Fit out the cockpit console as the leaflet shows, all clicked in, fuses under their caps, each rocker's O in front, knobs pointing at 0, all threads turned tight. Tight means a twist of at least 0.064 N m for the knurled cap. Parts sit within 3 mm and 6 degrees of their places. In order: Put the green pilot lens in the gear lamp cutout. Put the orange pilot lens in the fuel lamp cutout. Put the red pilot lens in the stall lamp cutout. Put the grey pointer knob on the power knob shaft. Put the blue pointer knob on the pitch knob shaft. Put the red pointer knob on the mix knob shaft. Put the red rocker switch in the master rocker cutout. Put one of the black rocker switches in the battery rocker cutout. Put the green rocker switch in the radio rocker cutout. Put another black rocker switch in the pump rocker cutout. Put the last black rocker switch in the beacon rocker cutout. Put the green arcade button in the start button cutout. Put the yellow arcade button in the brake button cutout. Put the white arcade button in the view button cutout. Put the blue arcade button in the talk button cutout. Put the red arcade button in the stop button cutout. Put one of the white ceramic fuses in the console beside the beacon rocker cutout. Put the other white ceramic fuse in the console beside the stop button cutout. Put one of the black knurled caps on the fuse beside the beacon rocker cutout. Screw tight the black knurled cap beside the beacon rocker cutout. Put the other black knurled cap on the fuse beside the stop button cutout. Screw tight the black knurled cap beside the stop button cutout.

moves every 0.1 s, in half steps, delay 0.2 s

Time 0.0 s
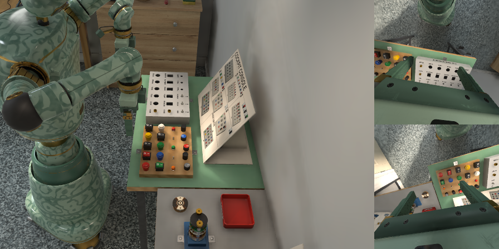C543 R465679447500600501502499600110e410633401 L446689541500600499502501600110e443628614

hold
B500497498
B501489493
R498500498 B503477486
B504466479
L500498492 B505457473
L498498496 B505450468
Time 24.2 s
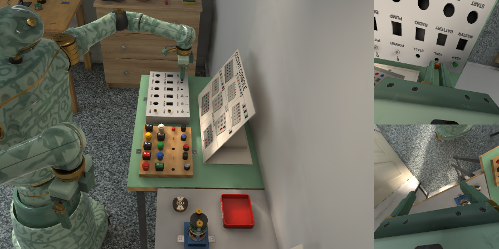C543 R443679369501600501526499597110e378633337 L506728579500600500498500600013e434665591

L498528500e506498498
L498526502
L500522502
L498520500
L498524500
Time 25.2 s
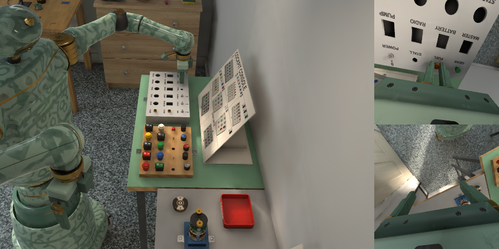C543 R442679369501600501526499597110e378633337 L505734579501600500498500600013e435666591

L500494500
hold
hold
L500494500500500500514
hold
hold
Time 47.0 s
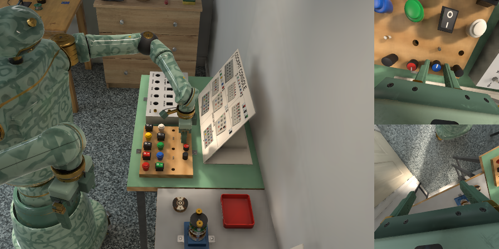C543 R443679369501600501526499597110e378633337 L508740490500600500498500600035e468667548

hold
L500488502500508500500
L500470504500524500500
L499454514500550500500
L497446528500578502500
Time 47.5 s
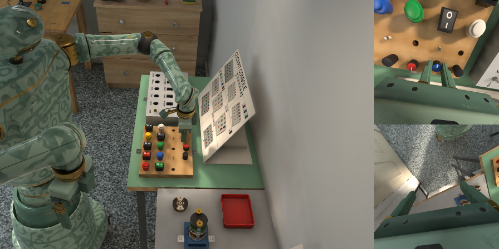C543 R443679369501600501526499597110e378633337 L508739490500600500500500600022e468667548

L498450542500596502500
L497464552500602502500
L497478556500602502500
L497486556500602502500
L497492556500602502500
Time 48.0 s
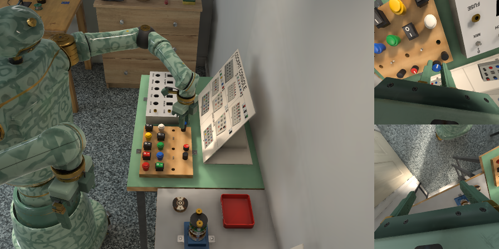C543 R443679369501600501526499597110e378633337 L507728498500600500563500577022e465665557

L497496556500602502500
L497500556500604502500
L497500554500604502500e474512535
L497500554500602500500e476504533
L495498556500602500500e474508533
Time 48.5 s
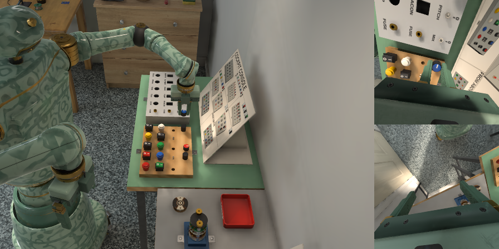C543 R443679369501600501526499597110e378633337 L507726513500600500600500496022e459669567

L495500560500604502500e472512533
L495500564500604502500
L497502564500598502500
L497502562500588502500
L496508550500566500500
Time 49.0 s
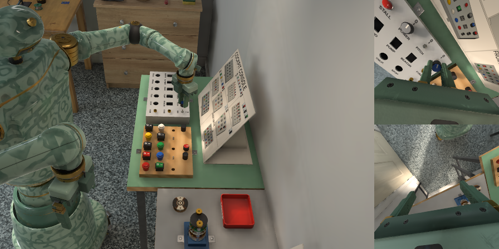C543 R443679369501600501526499597110e378633337 L506726528500600500557500418022e452671576

L497514530500540500500
L499514512500518500500
L500508502500506500500
L498502500500502500500
hold
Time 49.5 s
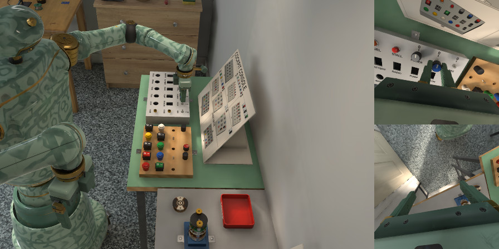C543 R443679369501600501526499597110e378633337 L506728538500600500510500400022e447674581

hold
hold
L500504500
L498508498
L498518498
L498526500
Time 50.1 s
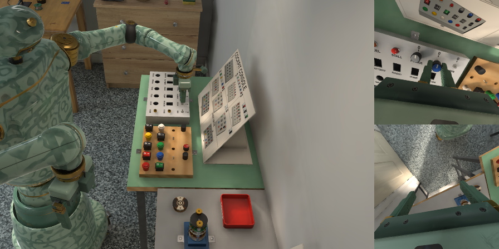C543 R443679369501600501526499597110e378633337 L506729538500600500509500400022e447674581

L500528500
L498524500
L498522500
L498524500
L498518500500500502500
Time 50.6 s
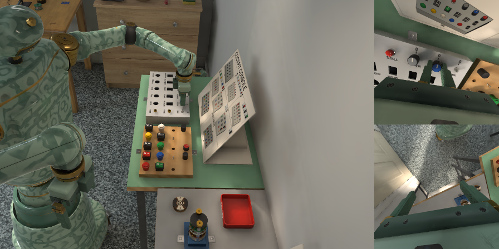C543 R442679369501600501526499597110e378633337 L506733538501600500509500400022e447675581

L498510500
L498500500
L498492500
L498490500
hold
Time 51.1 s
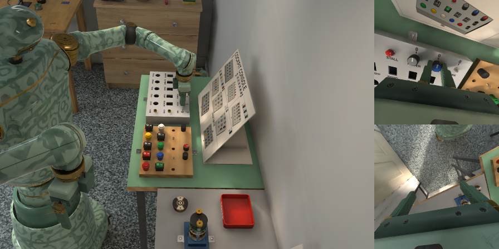C543 R443679369500600501526499597110e378633337 L506733538500600500509500400022e447675581

hold
hold
L498490500500500500513
hold
hold
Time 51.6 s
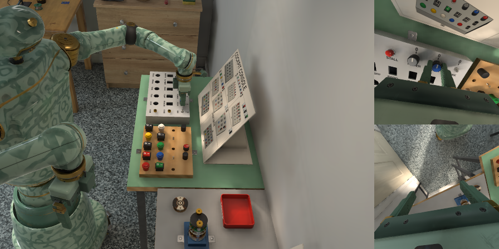C543 R443679369500600501526499597110e378633337 L506733538500600500509500400022e447675581

hold
L500498500
L500482500
L498464496500496500500
L499462478502476500500
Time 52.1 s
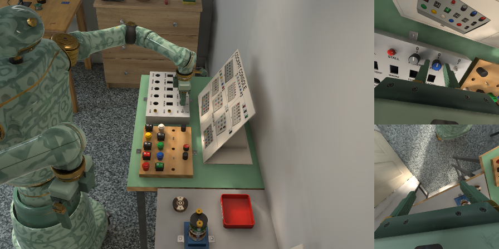C543 R443679369500600501526499597110e378633337 L506731538500600500509500400035e447675581

L504472458502454500500
L507486436500428500500
L506494422500408498500
L506498420500398498500
L506498426500398498500e536480458
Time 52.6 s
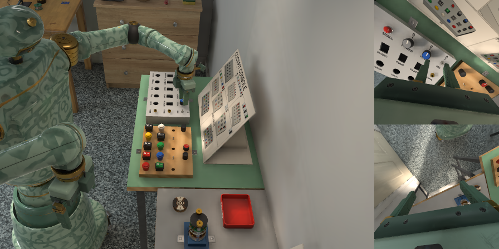C543 R443679369501600501526499597110e378633337 L507725528500600500547500411035e451672577

L505500432500396498500
L505500434500396498500
L505500434500396500500
L505498434500398500500
L505498434500398498500
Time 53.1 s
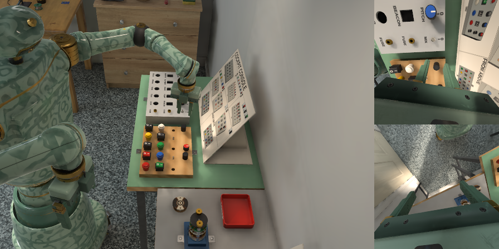C543 R443679369501600501526499597110e378633337 L508725509500600500599500484035e460668566

L505498434500396498500
L505498434500396498500
L507500432500396498500
L506506428500396498500
L506516426500400498500
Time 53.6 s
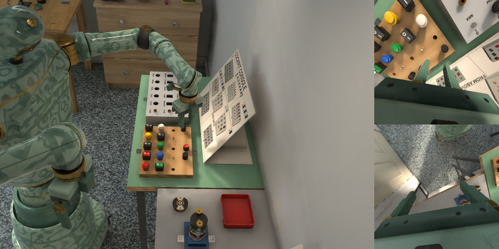C543 R443679369501600501526499597110e378633337 L509725492500600500572500569035e467664552

L503530438500414498500
L502540456500430498500
L501538480500454498500
L500526494498478498500
L500512500498492498500
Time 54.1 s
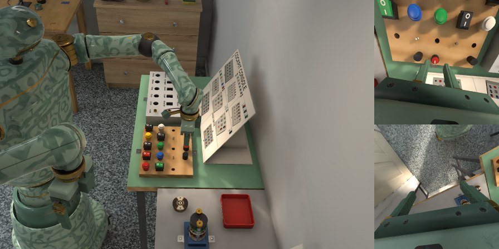C543 R443679369501600501526499597110e378633337 L510732476500600501504499600035e471662536

L498504500
hold
hold
hold
L500510502
L498522502
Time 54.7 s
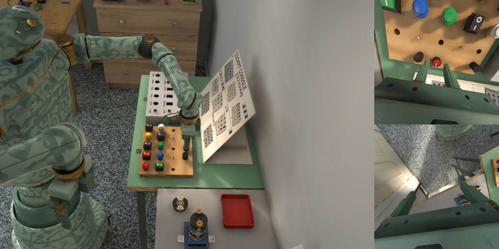C543 R443679369501600501526499597110e378633337 L510734476500600500497500600035e471664536

L498526500
L500522500
L500512500
L498504500
L498500500
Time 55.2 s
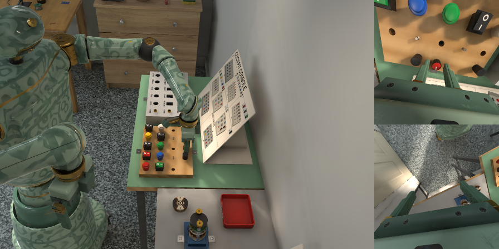C543 R443679369501600501526499597110e378633337 L510739476500600500497500600035e471667535

hold
hold
hold
L500498500500500500465
hold
hold
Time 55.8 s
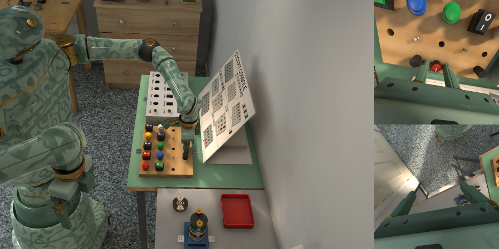C543 R443679369501600501526499597110e378633337 L510740476500600500498500600030e471667535

hold
L498488502
L498468504
L497450516e497466518
L496442536e492460534
L493448562
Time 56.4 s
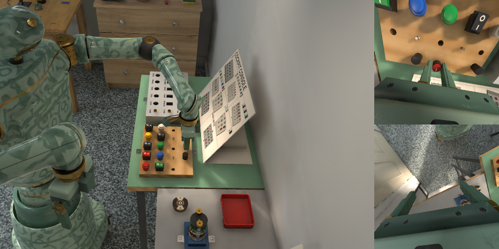C543 R443679369501600501526499597110e378633337 L510736477500600500498500600022e471666536

L490462587
L489480601500498502500
L489490607
L487498611
L487500611
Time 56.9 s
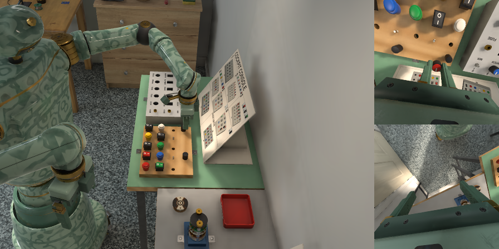C543 R443679369501600501526499597110e378633337 L509726496501600500497500600022e467659552

L489502603
L490502589
L491508563
L496514532
L499514512
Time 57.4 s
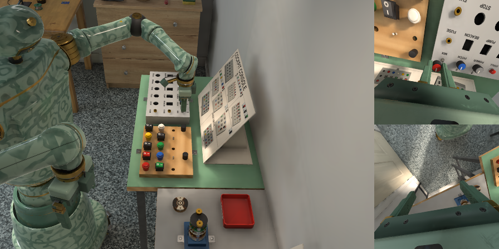C543 R443679369501600501526499597110e378633337 L507726522501600500497500600022e456660572

L500508504
hold
hold
hold
hold
L498504498
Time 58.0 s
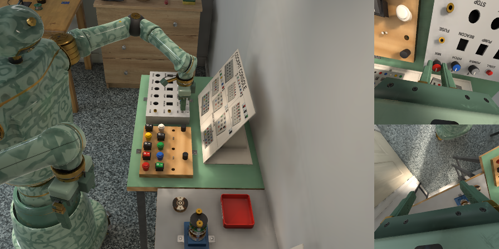C543 R443679369501600501526499597110e378633337 L506729525500600500497500600022e454662574

L498510498
L498520498
L498528500
L498528500
L498524500
L498522500
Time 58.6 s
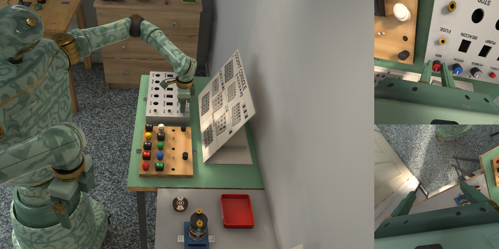C543 R443679369501600501526499597110e378633337 L506733525500600500497500600022e454663574

L498526500
L498520500
L498512500
L498502500
L498494500
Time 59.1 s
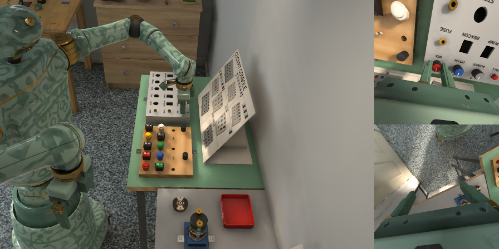C543 R442679369501600501526499597110e378633337 L506733525501600500497500600022e454664574

L498492500
hold
hold
hold
L498492498502500502511
hold
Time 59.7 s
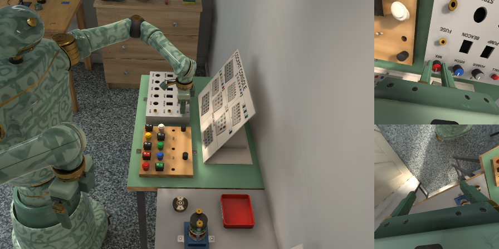C543 R443679369501600501526499597110e378633337 L506733525501600499497501600022e454664574

hold
L498492500
hold
L498492500
L498496500
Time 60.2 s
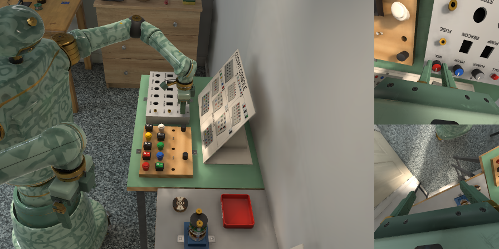C543 R443679369501600501526499597110e378633337 L506733525500600500497500600033e454664574

L500482502
L498466496
L485464473
L471476445
L460488422e519484475
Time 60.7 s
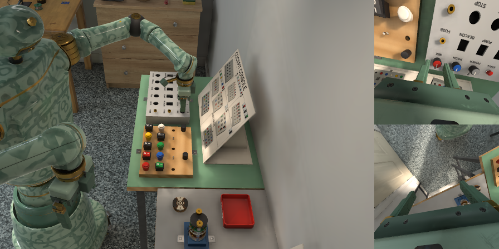C543 R443679369501600501526499597110e378633337 L506728524500600500497500600033e454662574

L453496408500500500500e526480463
L449500400
L447500398
L447500398
L449498398
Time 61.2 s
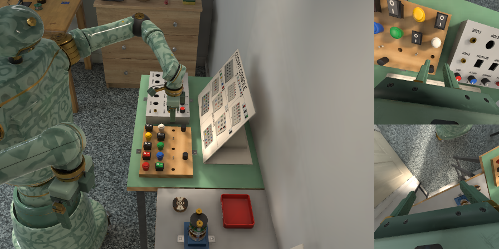C543 R443679369501600501526499597110e378633337 L494726502500600501497499600033e459657566

L449498398498502500500
L449500400
L449506402
L451514406
L462530428
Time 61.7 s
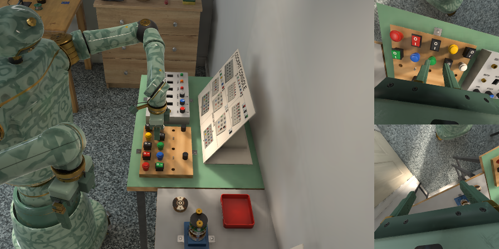C543 R443679369501600501526499597110e378633337 L480726476500600501498499600033e468654548

L476542453
L489540479
L496528494498500498500
L498516502
hold
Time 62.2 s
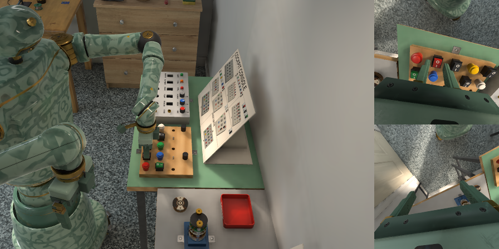C543 R443679369501600501526499597110e378633337 L473734462499600500497500600033e471658532

L500500500500500500500
hold
hold
hold
L500498502500500500467
hold
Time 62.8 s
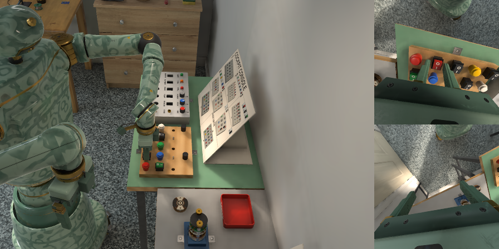C543 R443679369501600501526499597110e378633337 L473736462500600500497500600033e472659532

L498500500
hold
L498488500
L500466500
L500448510
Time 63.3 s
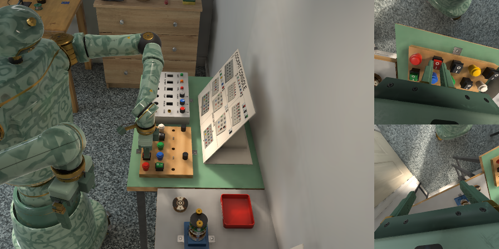C543 R443679369501600501526499597110e378633337 L473736462500600500497500600018e472659532

L501440526
L507448554
L510468584
L511488606
L512498614
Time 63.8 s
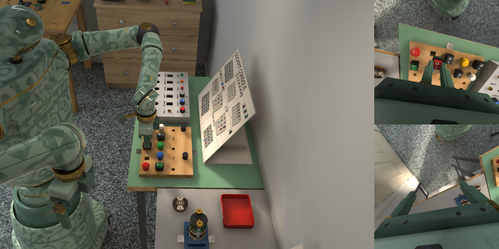C543 R443679369501600501526499597110e378633337 L474724468500600500498500600018e470652539

L514500613
L514500613
L514500613
L512500614502500502500
L514500613
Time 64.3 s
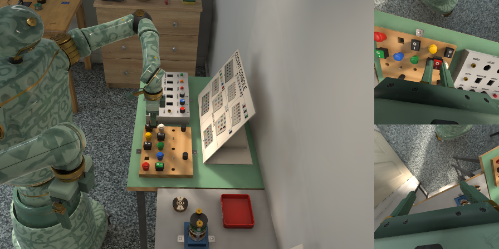C543 R443679369501600501526499597110e378633337 L478722496500600499497501600018e459653565

L514500613
L514500613
L514500613
L514502613
L514502615
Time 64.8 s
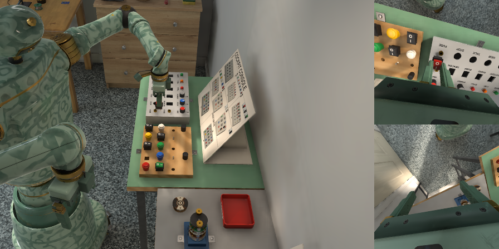C543 R443679369501600501526499597110e378633337 L482722525500600500498500600018e442659585

L512500616
L512500614
L514500613
L516500613
L514500613500500502500
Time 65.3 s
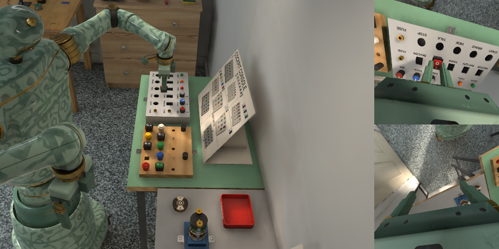C543 R443679369501600501526499597110e378633337 L486723554500600500498500600018e426664595

L514500613
L511502608
L510504592
L507508566
L506514536
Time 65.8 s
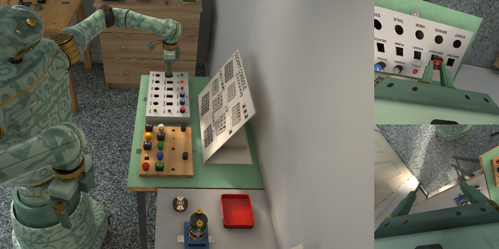C543 R443679369501600501526499597110e378633337 L490723583499600499498501600018e419666598

L503514514
L500508504
hold
hold
hold
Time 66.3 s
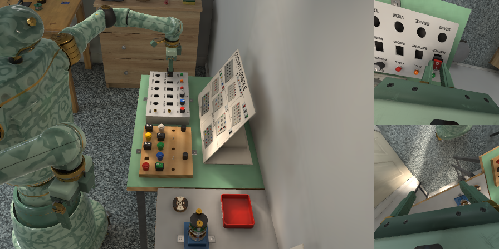C543 R443679369501600501526499597110e378633337 L492726592500600500498500600018e419666598

hold
L502502500
L502508500
L500516500
L500520502
L498522502
L498524500
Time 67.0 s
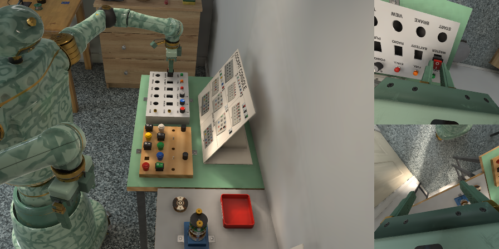C543 R443679369501600501526499597110e378633337 L492727592500600500498500600018e420666598

L498524498
L500522500
L500512500
hold
hold
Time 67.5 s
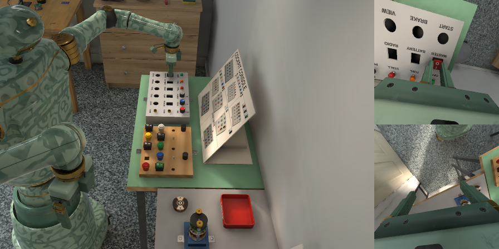C543 R443679369501600501526499597110e378633337 L492734592500600500498500600018e421666598

L500514500500500500500
L500522500
L498528500
L500530500
L500522500
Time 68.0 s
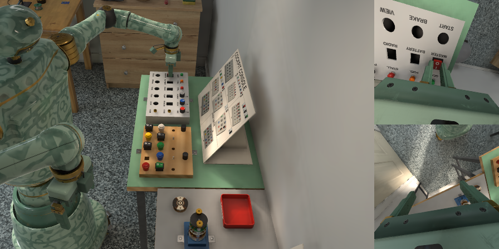C543 R442679369501600501526499597110e378633337 L492734592501600500497500600018e420666598

L500514500
L500504500
L500494500
hold
hold
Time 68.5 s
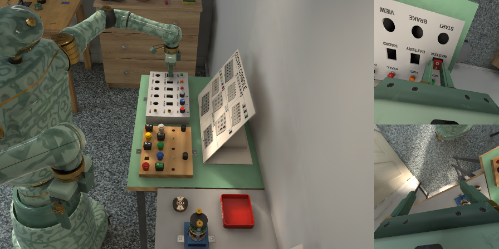C543 R442679369501600501526499597110e378633337 L492734592501600500497500600018e420666598

hold
hold
L500492500500500502515
hold
hold
hold
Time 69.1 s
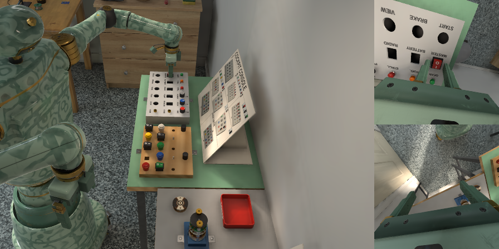C543 R443679369501600501526499597110e378633337 L492733592500600500497500600033e420666598

L500498500
L500484498
L498470490
L492472462
L487484433
L482494409
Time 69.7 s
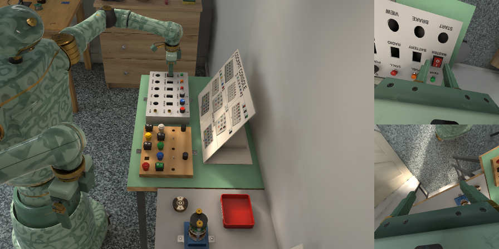C543 R443679369501600501526499597110e378633337 L492730592500600500497500600033e420666598

L479496397
L479498391
L479500391
L479500391
L479500391
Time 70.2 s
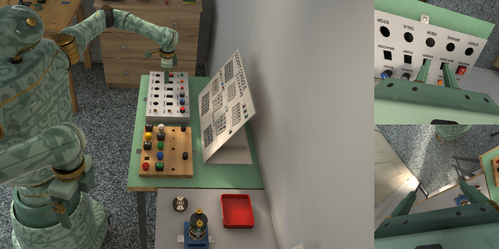C543 R443679369501600501526499597110e378633337 L487728569500600501497499600033e421666598

L479500391
L479500391498500498500e553486475
L479500391e558484467
L479498393e564490459
L479500391e568492455
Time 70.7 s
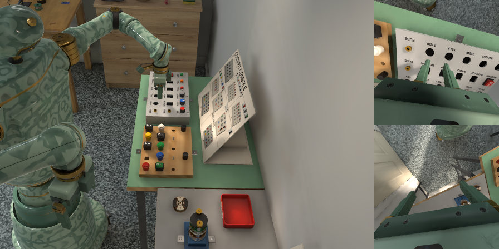C543 R443679369501600501526499597110e378633337 L481728541500600500497500600033e431665593

L479500391
L479500393
L479504399
L484520425
L490536454
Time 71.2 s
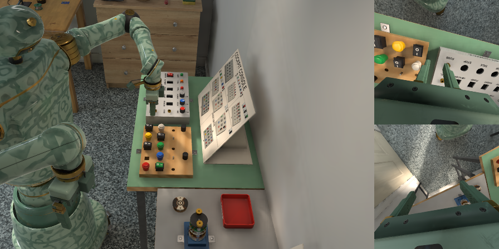C543 R443679369501600501526499597110e378633337 L475728513500600500497500600033e449662580

L497536482
L500526496
L500514500
hold
hold
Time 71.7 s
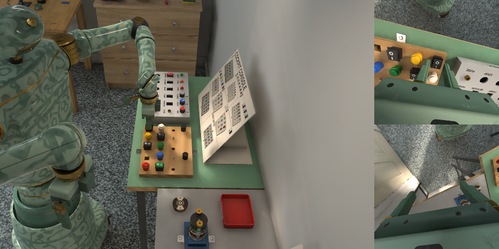C543 R443679369501600501526499597110e378633337 L472735502500600500497500600033e457664571

hold
hold
L500500502500500500467
hold
hold
L498498500
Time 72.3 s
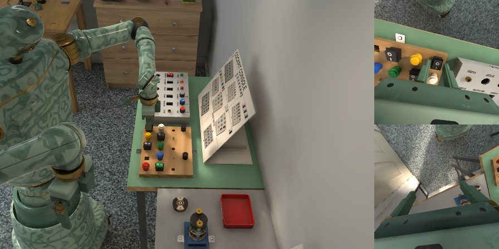C543 R443679369501600501526499597110e378633337 L472736502500600500497500600018e457664571

L498488500
L500470502
L503454514
L506444534
L511450558
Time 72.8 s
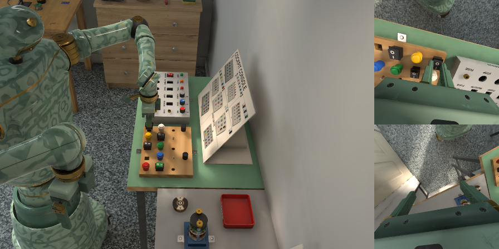C543 R443679369501600501526499597110e378633337 L472732502500600500497500600018e456663571

L518466581
L521482595
L523492601
L523498603
L523500605
